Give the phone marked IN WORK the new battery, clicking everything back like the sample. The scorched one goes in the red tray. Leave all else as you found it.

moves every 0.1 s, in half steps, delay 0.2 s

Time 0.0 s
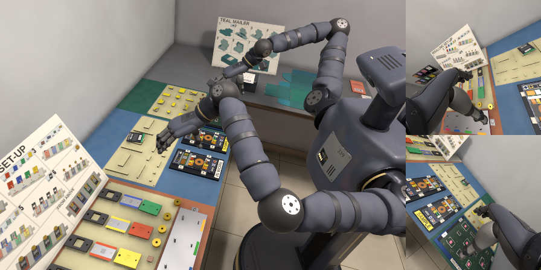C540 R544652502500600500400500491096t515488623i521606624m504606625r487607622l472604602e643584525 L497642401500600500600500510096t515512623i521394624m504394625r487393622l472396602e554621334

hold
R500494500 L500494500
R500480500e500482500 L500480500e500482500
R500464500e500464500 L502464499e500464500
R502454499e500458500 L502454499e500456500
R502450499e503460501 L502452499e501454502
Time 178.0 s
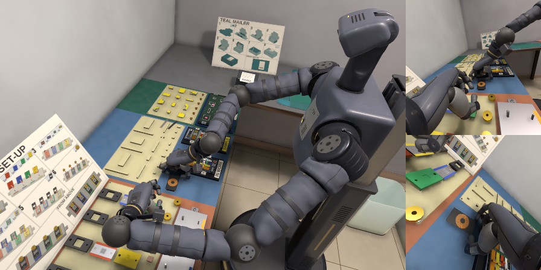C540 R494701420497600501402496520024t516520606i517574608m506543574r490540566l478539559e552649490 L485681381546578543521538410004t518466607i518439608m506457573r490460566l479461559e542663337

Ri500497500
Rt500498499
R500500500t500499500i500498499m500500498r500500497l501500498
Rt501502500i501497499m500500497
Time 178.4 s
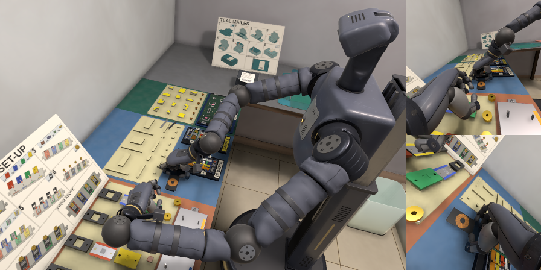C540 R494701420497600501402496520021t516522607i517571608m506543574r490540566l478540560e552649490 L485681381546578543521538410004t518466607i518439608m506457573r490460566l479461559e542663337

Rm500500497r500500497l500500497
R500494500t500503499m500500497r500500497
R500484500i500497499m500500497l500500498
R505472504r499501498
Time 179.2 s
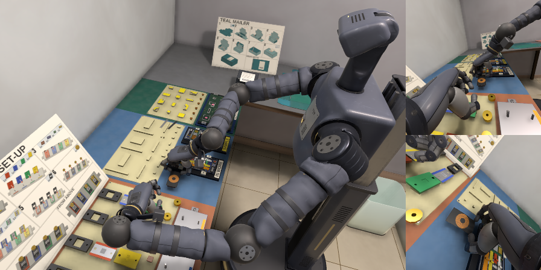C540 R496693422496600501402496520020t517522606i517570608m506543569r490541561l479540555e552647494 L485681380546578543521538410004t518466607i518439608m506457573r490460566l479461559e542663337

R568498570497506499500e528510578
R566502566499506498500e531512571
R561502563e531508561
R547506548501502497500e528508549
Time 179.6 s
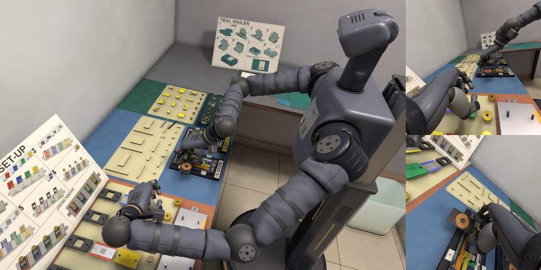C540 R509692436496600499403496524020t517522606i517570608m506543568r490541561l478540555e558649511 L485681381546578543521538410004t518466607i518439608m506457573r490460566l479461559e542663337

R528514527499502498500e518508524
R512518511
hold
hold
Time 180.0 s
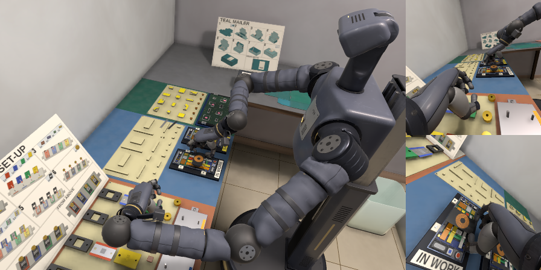C540 R518694445497600499404497526020t517522606i517570608m506543568r490541561l478540555e562650518 L485681381546578543521538410004t518466607i518439608m506457573r490460566l479461559e542663337

hold
R501502502504502499500
R501504502506502498500
R499506498506502498500
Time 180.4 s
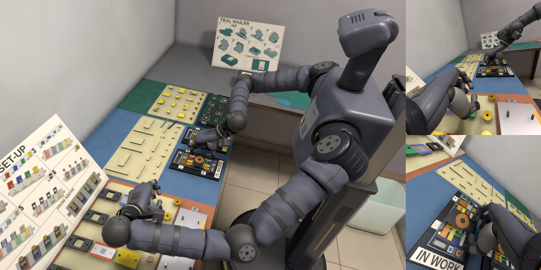C540 R518694445497600499404497526020t517522606i517570608m506543568r490541561l478540555e562651518 L485681381546578543521538410004t518466607i518439608m506457573r490460566l479461559e542663337

R499506498506500498500
R500504500504500499500
R501504502504500499500
R500504500504500499500
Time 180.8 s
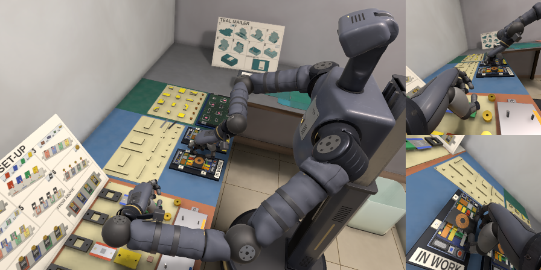C540 R518696445498600504404497527020t517522606i517570608m506543568r490541561l478540555e561651516 L485681381546578543521538410004t518466607i518439608m506457573r490460566l479461559e542663337

R499504498504500499500
hold
hold
hold
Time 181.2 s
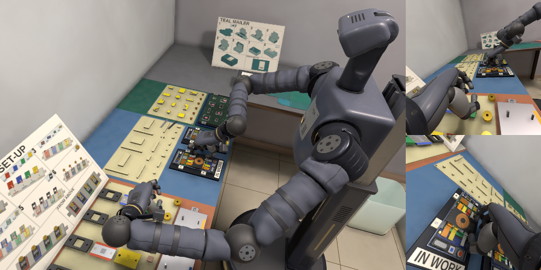C540 R518696446498600507404497527020t516522606i517570608m506543568r490541561l478540555e560651515 L485681381546578543521538410004t518466607i518439608m506457573r490460566l479461559e542663337

R503500501502500499500
hold
R502500499504502499500
hold
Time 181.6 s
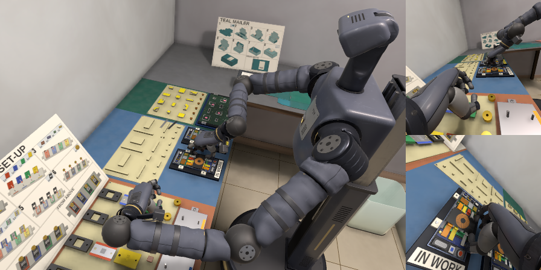C540 R518696446499600508404497527020t516522606i517570608m506543568r490541561l478540555e560651515 L485681381546578543521538410004t518466607i518439608m506457573r490460566l479461559e542663337

hold
hold
Rt500501500i500498500
Rt499500500i500499500
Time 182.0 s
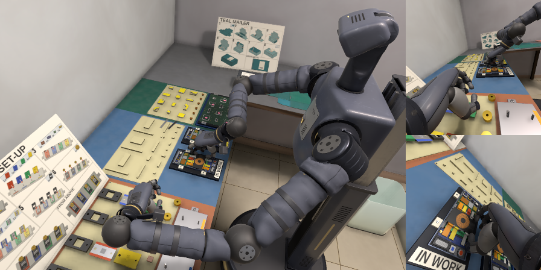C540 R518696446499600510404496528020t516522606i517570608m506543568r490541561l478540555e560651514 L485681381546578543521538410004t518466607i518439608m506457573r490460566l479461559e542663337

Rt500498500i500502500
Rt500497500i500503499
Rt499496500i500504499
Rt499496500i499504500
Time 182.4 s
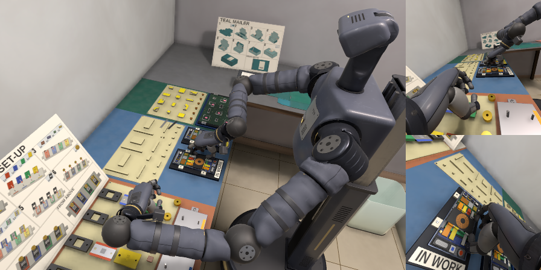C540 R518696446499600510404497528022t516521606i517572608m506543568r490541561l478540555e560651514 L485681381546578543521538410004t518466607i518439608m506457573r490460566l479461559e542663337

Rt500498500m500500501r500500501l500500501
Rm500500503r500500502l500500502
Rm500500504l501499502
Rm500500504r500500502l501499502
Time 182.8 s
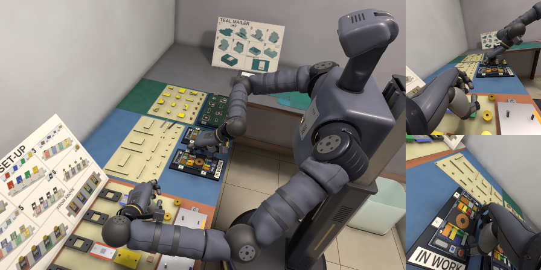C540 R518696446499600510404496528028t515517607i516576608m506543570r490541562l478540556e560651514 L485681381546578543521538410004t518466607i518439608m506457573r490460566l479461559e542663337

Rr500500502l500500502
Rr500500502l500500502
Rm500500501r500500502
hold
Rr500499501
R500490500t501509500i501491500
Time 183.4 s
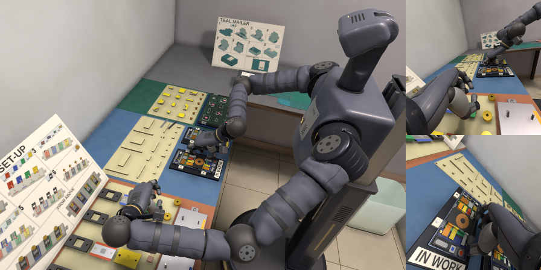C540 R518696446499600510404496528028t516517607i516576608m506543574r490541565l478539560e560651514 L485681381546578543521538410004t518466607i518439608m506457573r490460566l479461559e542663337

R500476500t502512500i502488500
R491472518500502500500i502488500
R475480553498504501500t501506500i501495500
R462490580497506499500i500496500e525478563
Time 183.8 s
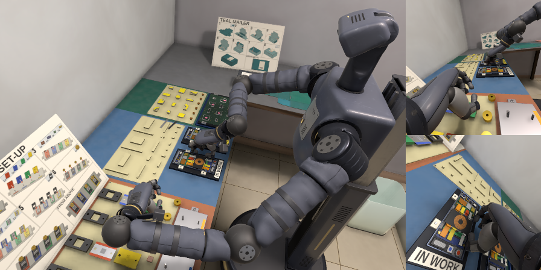C540 R517692449499600510404496529010t517528607i518564608m506543574r490540566l478539560e559649515 L485681380546578543521538410004t518466607i518439608m506457573r490460566l479461559e542663337

R455496595496508501500i500499500e530476567
R452498597497508502500t499496499i500496499m500500499r500500499l501500499e535480563
R452500597497508502500t500500499i500499500m500501500r500500501l501500500e536482558
R454498596497508502500i500499499r500501500
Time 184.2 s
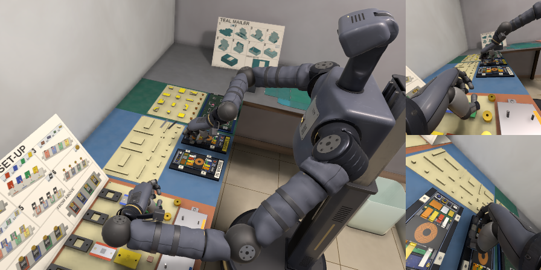C540 R508691466499600507406497534008t517530607i518562608m506543574r490540566l479539559e566644529 L485681381546578543521538410004t518466607i518439608m506457573r490460566l479461559e542663337

R454500596497508502500t500503499i500499499m500500498r500501498l500501499
R452500597495508503500t500501500i500499500m500500501r501500500l500501500
R454500596495508503500t500501500i500498500m500500499r500500499l500500499
R456506589497508502500t500502501i500501501m500500501r500500501l500500501
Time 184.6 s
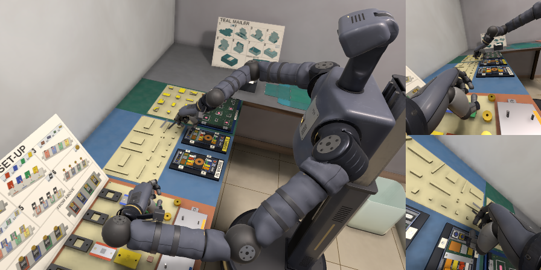C540 R496691491498600503408497540006t517531606i518560607m506544573r490540565l479540559e573641539 L485681381546578543521538410004t518466607i518439608m506457573r490460566l479461559e542663337

R462520576498508501500m500500501e514494514
R475532553r500500501l500500501
R489536524
R498530504
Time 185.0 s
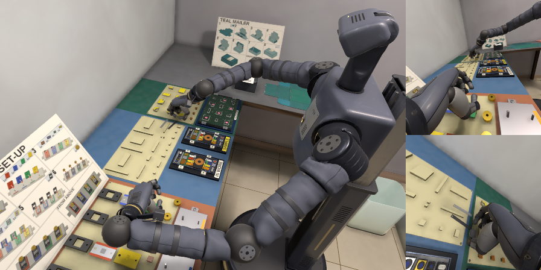C540 R489696505498600502410497544005t517533607i518561608m506544574r490541566l478539560e577640542 L485681381546578543521538410004t518466607i518439608m506457573r490460566l479461559e542663337

R501514497
hold
hold
hold
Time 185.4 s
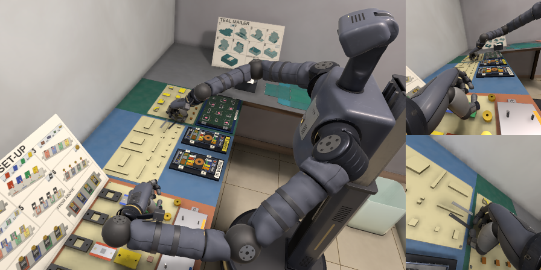C540 R489699505497600502410497544005t517533607i518561608m506544574r490540566l478539560e577642541 L485681381546578543521538410004t518466607i518439608m506457573r490460566l479461559e542663337

R500504500498500501500
R499510498498498501500
R500512500498498501500
R500512500
hold
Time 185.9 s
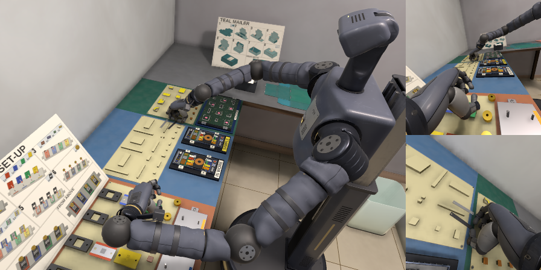C540 R488701504497600501410496543005t517533607i518561608m506544574r490540566l478539560e578643541 L485681381546578543521538410004t518466607i518439608m506457573r490460566l479461559e542663337

hold
hold
Rt500504500i500495500
hold
Rt500504500i500495500
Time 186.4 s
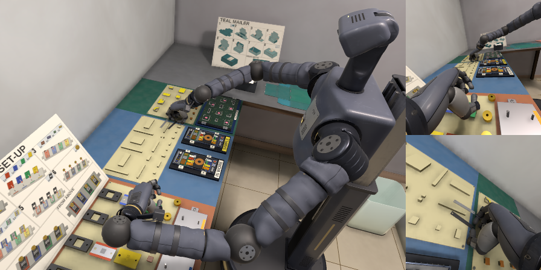C540 R488702505497600501410496543003t517534606i518560608m506544574r490540566l478539560e578644541 L485681381546578543521538410004t518466607i518439608m506457573r490460566l479461559e542663337

Ri501495500
Ri501495500
Rt500498499i500498499
R502502499t500501497i500497497m500500498r500500498l501500498
